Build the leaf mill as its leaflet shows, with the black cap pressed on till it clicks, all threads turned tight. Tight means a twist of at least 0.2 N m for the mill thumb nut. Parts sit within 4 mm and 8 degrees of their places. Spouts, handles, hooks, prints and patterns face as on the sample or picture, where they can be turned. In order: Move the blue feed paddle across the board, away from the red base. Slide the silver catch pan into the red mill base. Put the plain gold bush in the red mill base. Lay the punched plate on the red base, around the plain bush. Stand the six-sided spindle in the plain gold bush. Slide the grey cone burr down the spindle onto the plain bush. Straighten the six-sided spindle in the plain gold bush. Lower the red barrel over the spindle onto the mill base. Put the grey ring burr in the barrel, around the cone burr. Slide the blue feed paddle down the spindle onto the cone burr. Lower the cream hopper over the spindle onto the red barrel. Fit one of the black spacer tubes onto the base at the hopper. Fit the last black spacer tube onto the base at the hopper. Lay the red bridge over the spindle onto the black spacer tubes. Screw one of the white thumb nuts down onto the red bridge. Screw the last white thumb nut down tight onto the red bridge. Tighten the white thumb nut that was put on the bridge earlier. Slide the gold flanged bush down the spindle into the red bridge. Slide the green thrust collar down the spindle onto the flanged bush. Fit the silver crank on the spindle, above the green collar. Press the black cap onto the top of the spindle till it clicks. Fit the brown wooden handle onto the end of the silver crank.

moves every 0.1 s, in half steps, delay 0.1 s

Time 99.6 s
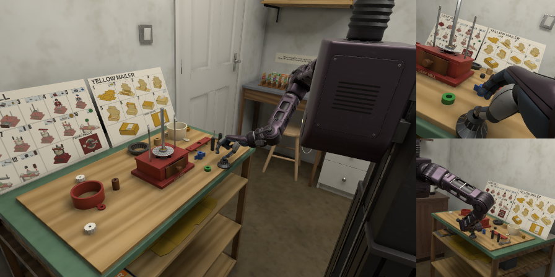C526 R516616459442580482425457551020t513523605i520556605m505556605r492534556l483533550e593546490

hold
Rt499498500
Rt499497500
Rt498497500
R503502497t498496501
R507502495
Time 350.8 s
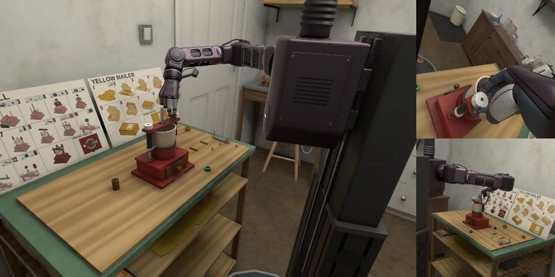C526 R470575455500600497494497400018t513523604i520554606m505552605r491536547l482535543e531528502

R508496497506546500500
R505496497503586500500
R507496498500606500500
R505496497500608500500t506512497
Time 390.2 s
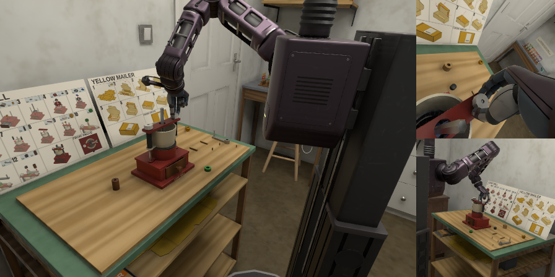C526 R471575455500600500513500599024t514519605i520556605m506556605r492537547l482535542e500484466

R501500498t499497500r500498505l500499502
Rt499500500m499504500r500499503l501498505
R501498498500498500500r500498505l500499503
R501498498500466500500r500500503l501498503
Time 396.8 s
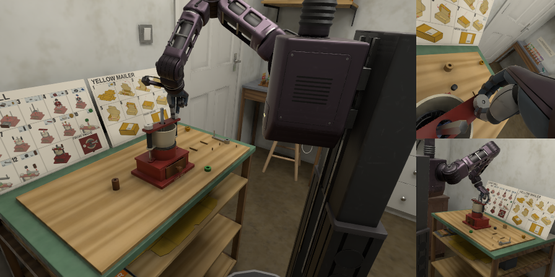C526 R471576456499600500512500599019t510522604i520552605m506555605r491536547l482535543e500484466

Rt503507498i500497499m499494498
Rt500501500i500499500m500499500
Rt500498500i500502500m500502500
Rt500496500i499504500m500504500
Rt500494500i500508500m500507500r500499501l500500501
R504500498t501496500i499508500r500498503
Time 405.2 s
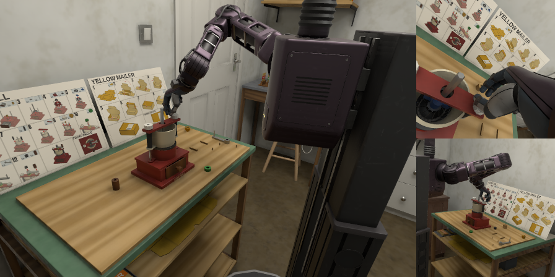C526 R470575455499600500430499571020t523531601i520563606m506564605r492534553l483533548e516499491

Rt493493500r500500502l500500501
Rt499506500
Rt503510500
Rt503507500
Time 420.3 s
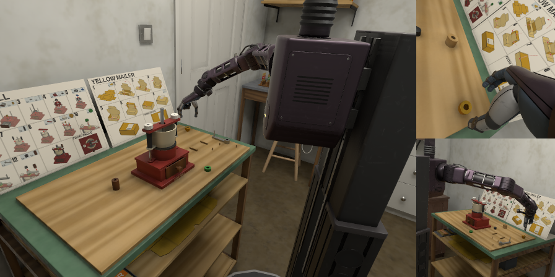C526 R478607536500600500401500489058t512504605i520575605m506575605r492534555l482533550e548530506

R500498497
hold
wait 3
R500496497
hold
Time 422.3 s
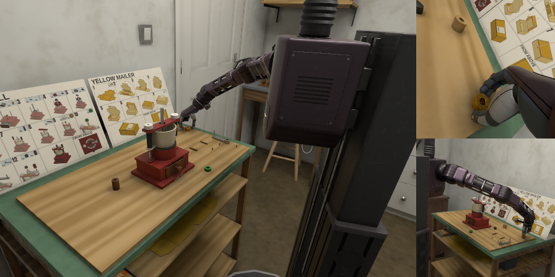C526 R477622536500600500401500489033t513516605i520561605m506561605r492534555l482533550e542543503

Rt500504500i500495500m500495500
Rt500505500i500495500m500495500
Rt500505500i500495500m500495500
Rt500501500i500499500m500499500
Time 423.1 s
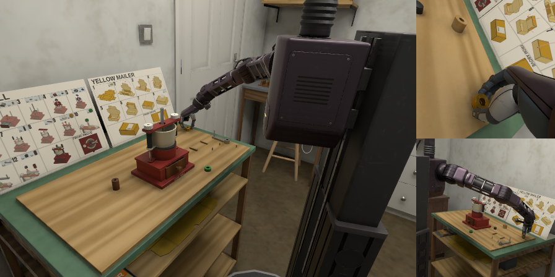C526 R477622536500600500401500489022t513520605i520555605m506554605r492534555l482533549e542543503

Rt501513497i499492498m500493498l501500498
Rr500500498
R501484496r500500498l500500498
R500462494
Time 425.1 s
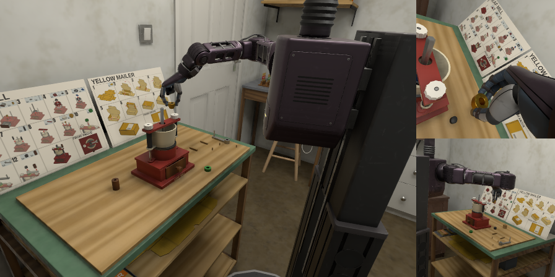C526 R466569470500600500400500502020t512521604i520554605m505553605r491535547l482535543e548522506

R482438398500506500500e418464479
R484444402e418460472
R487456414500504500500e427458469
R490472436e447462476
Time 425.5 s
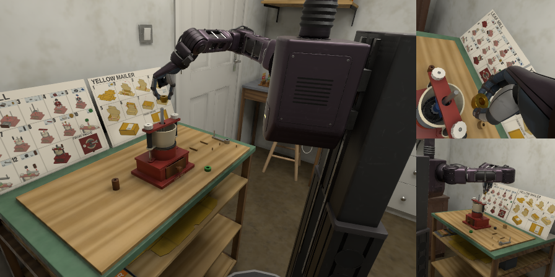C526 R462558451499600500400499505020t512521604i520554605m505553605r491535547l482535543e531516502

R494488461498502499500e471472485
R499496483e488488492
Re500492497
R501498498
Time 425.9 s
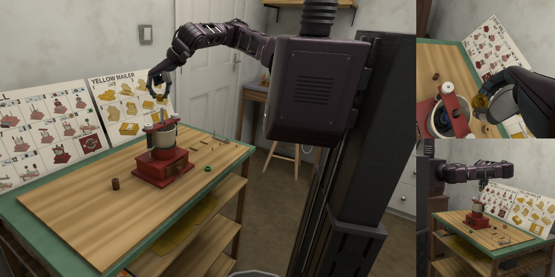C526 R461555444500600500400500507020t512521604i520554605m505553605r491535547l482535543e523510499

hold
hold
R504510493
R507522492501500498500e497494497
R507526492
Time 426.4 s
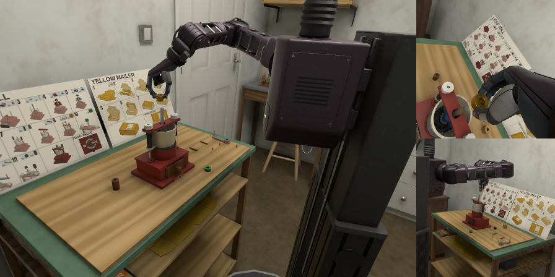C526 R461556444500600499400500507020t512521604i520554605m505553605r491535547l482535543e524510498

R502520494
R501518496498500499500
R501514498
R501512498
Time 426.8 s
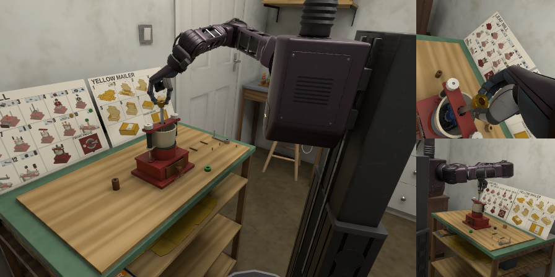C526 R462560443501600500400501507020t512521604i520554605m505553605r491535547l482535543e523510498

R503510497
hold
hold
hold
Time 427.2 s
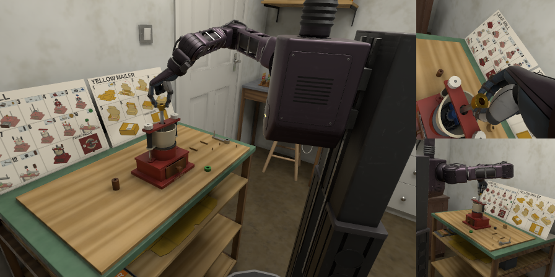C526 R462563443501600499400501507020t512521604i520554605m505553605r491535547l482535543e523511498

R501520498
R501542498
R503554497
R503548497499500502500
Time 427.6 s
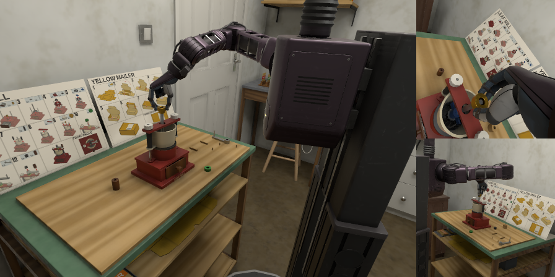C526 R462566443501600499400501507020t512521604i520554605m505553605r491535547l482535543e522513498

R503536497
R501524498
R501518498
R500514497
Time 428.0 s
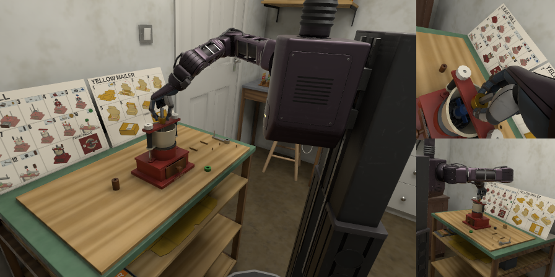C526 R462574443501600499400501507020t512521604i520554605m505553605r491535547l482535543e522518499

Rt503513497r500501499
R500502497
hold
hold
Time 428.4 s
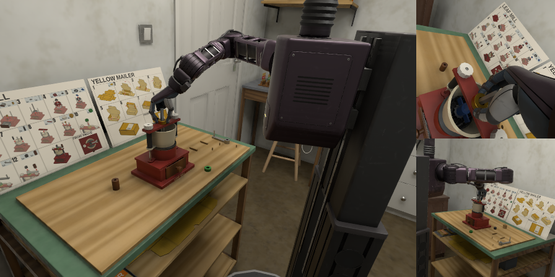C526 R462576443501600499400501507020t512521604i520554605m505552605r491536547l482535543e521519498

Rt501507499i499496499m500498499
Rt499500500i500500501m500500501
Rt500498500i500502500m500502500
Rt500496500i500504500m500504500
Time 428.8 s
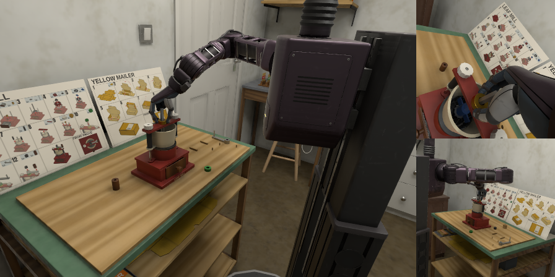C526 R462576443500600499400501507022t512519605i520555606m505553606r491536547l482535543e521519498

Rt501491499i500512499m500513499r500500501l500500501
Ri500513500r500498505l500499504
Rt500497500i500511499m500508500r500499504
Ri500503499r500498504
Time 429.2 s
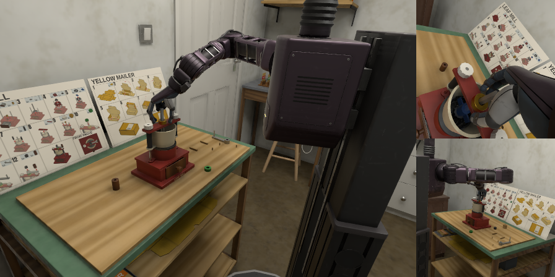C526 R462576443501600499400501507042t513511604i520566605m505565605r491535550l482534545e521519498

R500492497i500498500r500499504l501498503
R501478498r500499504l501499503e504480501
R503460497t500501500r500500503
R503444497
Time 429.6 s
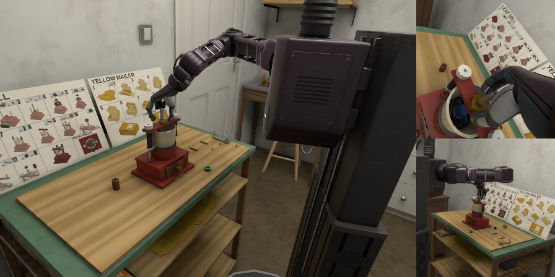C526 R462574443501600499400501507041t512512605i520566605m505566605r492533554l482532549e522518498

R500440497l500500501
R500450497
R500466497
hold
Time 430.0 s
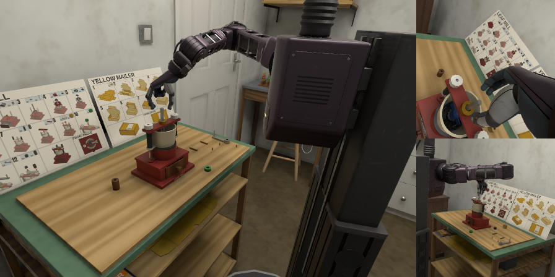C526 R462563443500600499400500507041t513513605i520566605m505566605r492534555l482532550e523512498

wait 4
R501500498
hold
hold
hold
R503484497
R503466497
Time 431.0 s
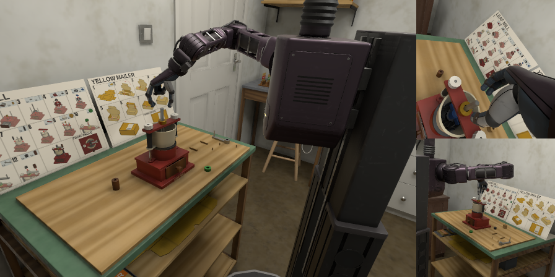C526 R462562443501600499400501507041t513513605i520566605m505566605r492534555l482532550e523511499

R501460496
R500468497
R500480497
hold
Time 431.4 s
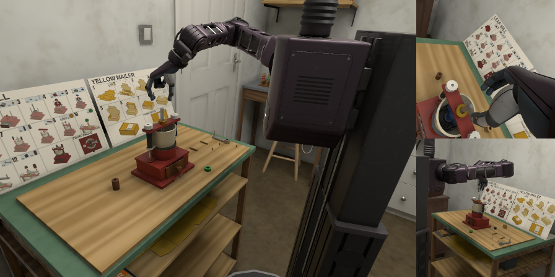C526 R462556443500600499400501507041t513513605i520566605m505566605r492534555l482532550e524509498

R501498498
hold
hold
B496502500
B485507499
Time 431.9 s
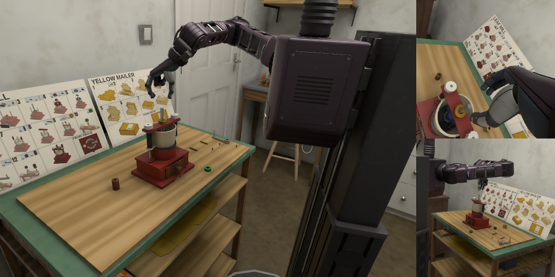C526 R462555443501600499400501507041t513513605i520566605m505566605r492534555l482532550e524508498

B470513498
B458517498
B455519498
B459517498
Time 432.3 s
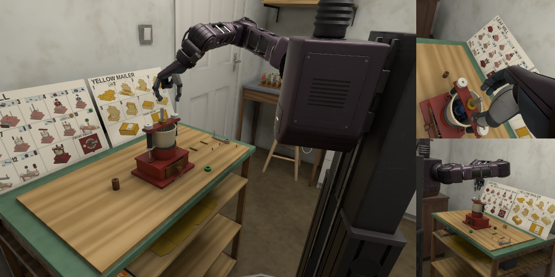C526 R472555437501600498400501507041t513513605i520566605m505566605r492534555l482532550e534508492

B472512498
B488505499
hold
hold
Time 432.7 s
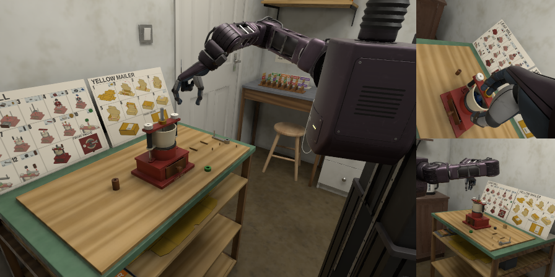C526 R485554428500600499400500507041t513513605i520566605m505566605r492534555l482532550e546508484

hold
hold
hold
hold
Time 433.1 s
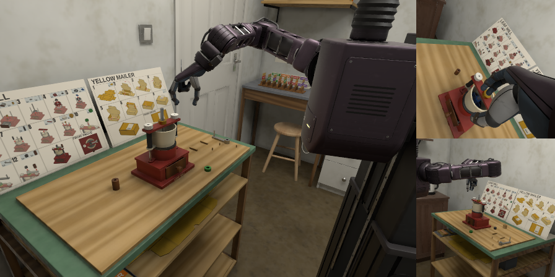C526 R483555430501600498400501508041t513513605i520566605m505566605r492534555l482532550e546508484

hold
hold
hold
hold
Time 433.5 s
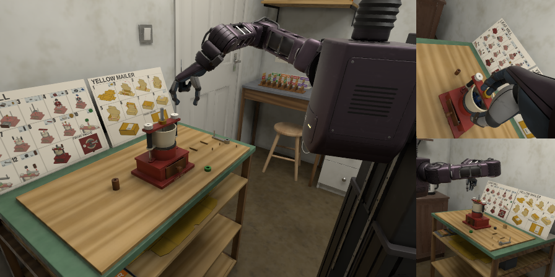C526 R483555429501600499400501508041t513513605i520566605m505566605r492534555l482532550e546508484

R510514503500498500500t500492500i500508500m500508500
R519532514502496501500
R530558523502494501500
R533576529500492503500
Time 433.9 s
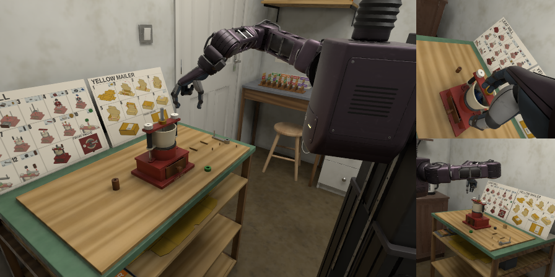C526 R486559431500600499400500506054t512506605i520573605m505573605r492534555l482532550e548510485

R538592530502490501500
R538596530502490501500
R538598530502490501500
R536598529500490503500
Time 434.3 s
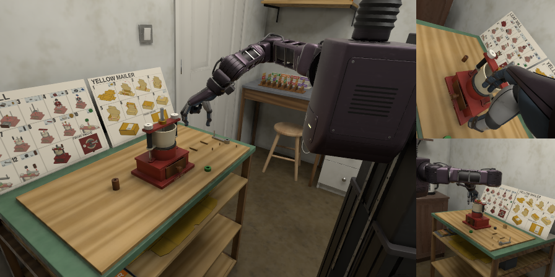C526 R493577438499600500400499499056t512505605i520574605m505574605r492534555l482532550e557520490

R536598529500490503500e544532507
R533596526500492503500
R529594525502492501500
R526586519500492500500
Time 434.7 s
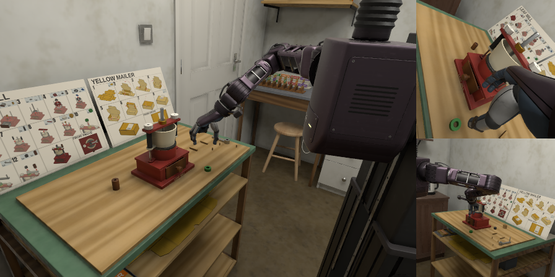C526 R500597443497600500400497493056t512505605i520574605m505574605r492534555l482532550e566527491

R516566512500494500500
R509546505
R501524498
hold
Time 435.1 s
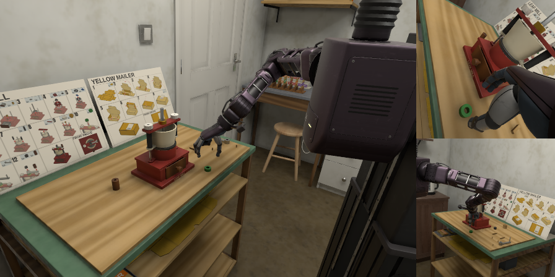C526 R503610446497600500401497489056t512505605i520574605m505574605r492534555l482532550e568532491

hold
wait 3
R500498500
hold
hold
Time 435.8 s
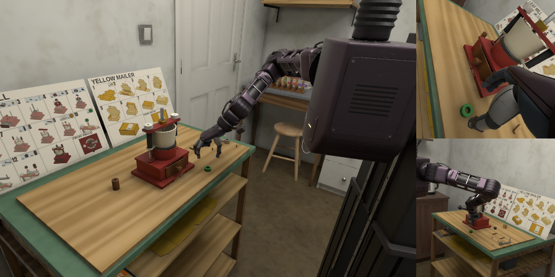C526 R503610446497600500401497489056t512505605i520574605m505574605r492534555l482532550e567533491

R498500499
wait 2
R500518500t500505500i500495500m500495500
R502538501
R502552501t500505500i500495500m500495500
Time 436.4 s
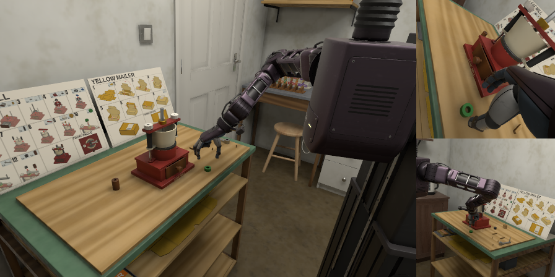C526 R502612446497600500401497489052t513507605i520571605m505571605r492534555l482532550e567533491

R501552498t500504500i500495500m500495500
R500546497t500504500i500495500m500495500
R500534497t500504500i500495500m500495500e488516495
R501520498t500504500i500495500m500495500e491506498
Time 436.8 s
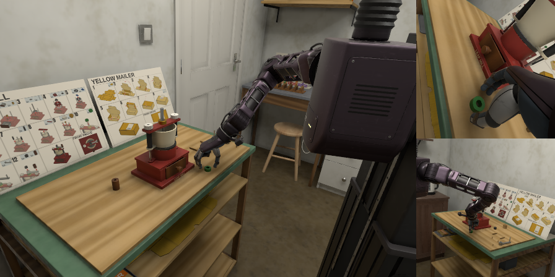C526 R503622447497600499401497489040t513512605i520565605m505565605r492534555l482532550e564538490

Rt500504500i500495500m500495500
Rt500504500i500495500m500495500
R498500499t500505500i500495500m500495500
Rt500505500i500495500m500495500
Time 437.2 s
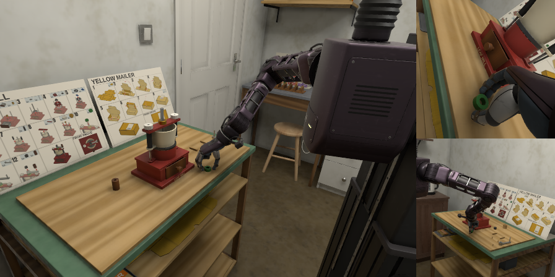C526 R503624447497600500401497489030t513516605i520559605m505559605r492534555l482532550e563539489

Rt500505500i500495500m500495500
Rt500505500i500495500m500495500
Rt500506500i500495500m500495500
Rt500502500i500495500m500495500
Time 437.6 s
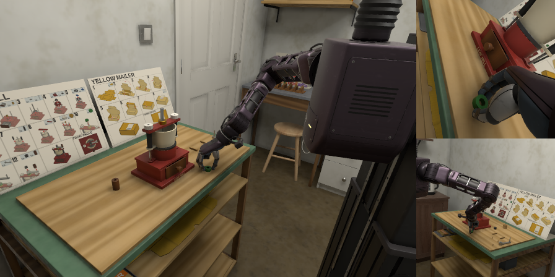C526 R503624447498600500401497489022t513519605i520553605m505553605r492534555l482532550e563539489

Rt500506498i499498499m500499499
Rt501511497i499497498m500497498r500500498l500501499
Rt501516496i499496498m500496497l501500498
Rt501514497m500495498r500500497l501500498
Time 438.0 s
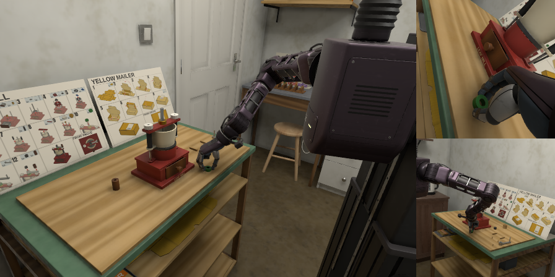C526 R503624447498600500401497489020t513520604i520552605m505553605r492534554l482533549e563539489

Rt501509498i499496499m500496498l501500498
Rr500500498l501500498
R500486497r500500498l500500498
R500464497r500500498l500500498
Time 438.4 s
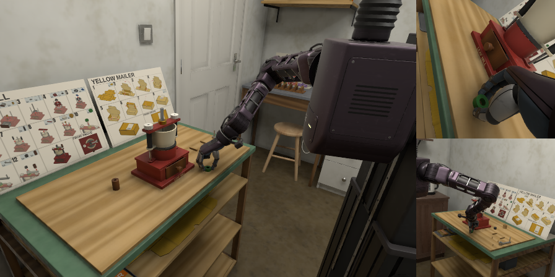C526 R503624447497600500401497489020t513521604i520553605m505553605r492534552l483533547e563539489

R501436498
R501410498t500509498r500500498l500501498
R498394499
R494384498t500510498i499495499r500501498
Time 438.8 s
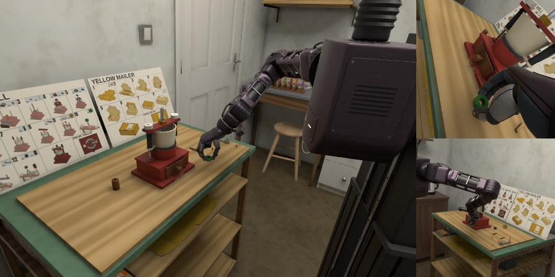C526 R503610447497600500401497490020t513521604i520553605m505553605r492533550l482533545e567534491

R487384497t501511497m500494498l500501499
R475386495t501512497i499494498
R460394494r500501499e487462502
R444398494t501510498i499495498m500495498l500501499
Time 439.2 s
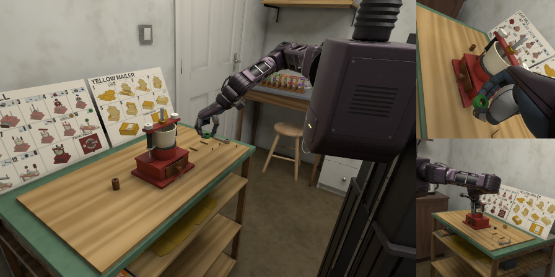C526 R499587447497600500401497490019t513521604i520552605m505553605r492534548l482535543e573526492

R433406492t501508499i500496499
R423414492r499501499
R416420491t501509498e432460484
R407426491m499496499r500501500e429454478
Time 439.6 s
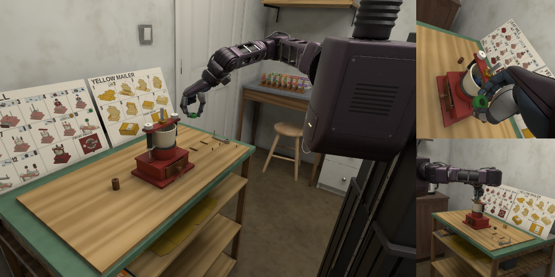C526 R485569446498600500401498489020t513520605i520552605m506553605r491535547l482535543e564518491

R407438491
R406450490
R418468490
R440488493
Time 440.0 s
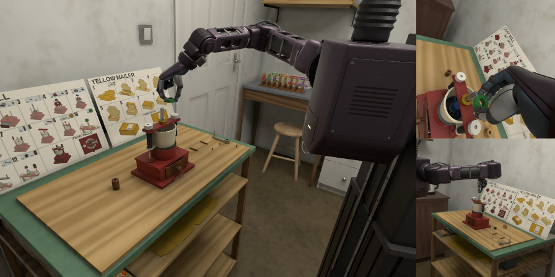C526 R467557444498600499401498489019t513521605i520553605m505553605r492536547l482535543e549510486

R466498497t501511498i499495499m500495498
R486500498t500509498i499496499
hold
hold
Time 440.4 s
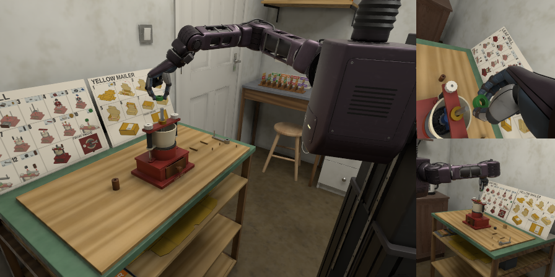C526 R460556444498600499401498489019t513521605i520553606m505553605r492536547l482535543e542510482

hold
hold
R503500497
hold
hold
R503500497
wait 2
R508510494497500497500
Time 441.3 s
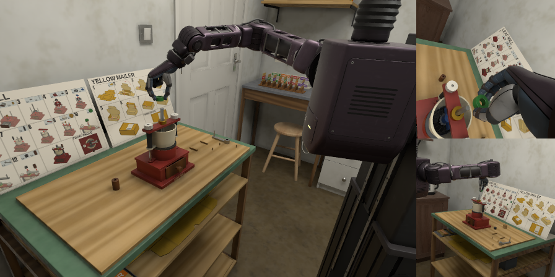C526 R461557444497600500401497490019t512521605i520553605m505553605r492536547l482535543e542510482

R513520488494500495500
R512524489
R505520494497500497500
R503518497
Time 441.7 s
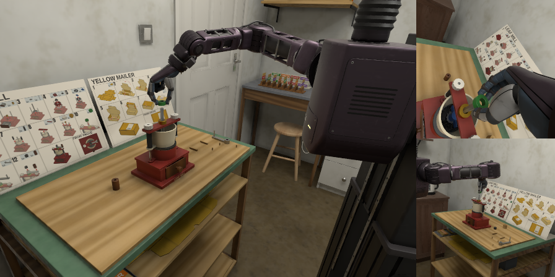C526 R462560442500600497401499490019t512521605i520553605m505553605r492536547l482535543e542511483

R503514497
R503512497
R501510498
hold
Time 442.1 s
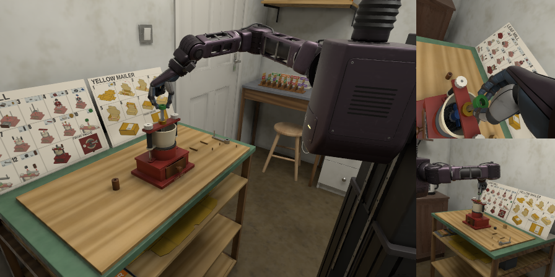C526 R463563442500600496401500490019t512521605i520553605m505553605r492536547l482535543e542513483

R500502497
hold
hold
hold
R503516497
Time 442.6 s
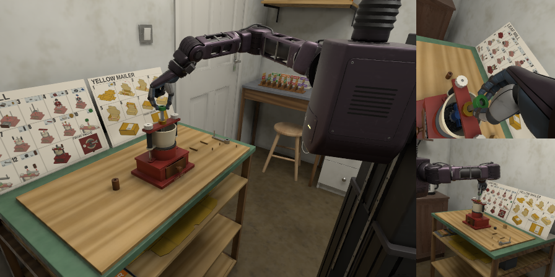C526 R462564442500600496401500490019t512521605i520553605m505553605r492536547l482535543e542513483

R503532497
R503538497e497512500
R501534498e496510499
R503526497e497510500
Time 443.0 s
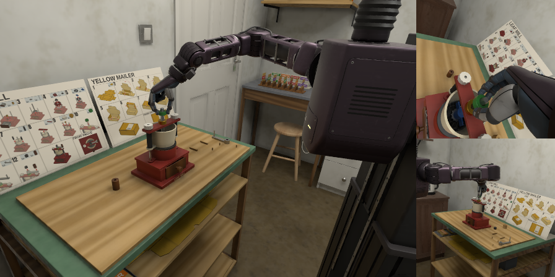C526 R462569442500600496401500490019t512521605i520553605m505553605r492536547l482535543e541515483

R503518497e502506501
hold
hold
hold
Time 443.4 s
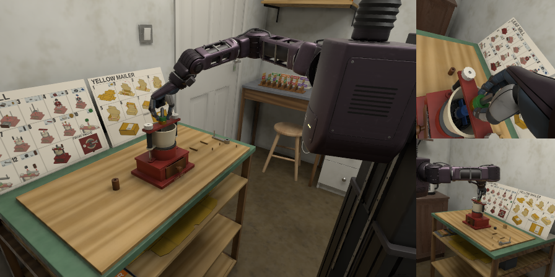C526 R463573442500600496401500490019t512521605i520552605m505553605r492536547l482535543e541516483

hold
Rt501504499i499498499m500498499
Rt500501500i500500501m500499500
Rt500498500i500502500m500502500
Rt500496500i500504500m500504500
